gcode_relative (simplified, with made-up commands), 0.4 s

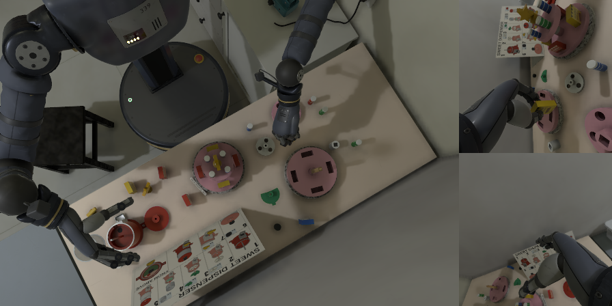R 517 -247 461, 30 79 -54, 87 -45 -18, 96, tips 15 -12 123, 21 106 124, 4 106 125, -13 107 122, -28 104 102. L 506 224 134, 45 26 -85, -50 87 0, 11, tips 16 -34 124, 23 -60 125, 7 -60 125, -10 -42 56, -22 -42 51. Camera 571 -38 1201, -11 7 -99, 53 85 0

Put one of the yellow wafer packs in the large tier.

T2 G91 G1 X32.2 Y-17.2 Z-5.7 A0.0 B0.2 C-16.1 S0.0
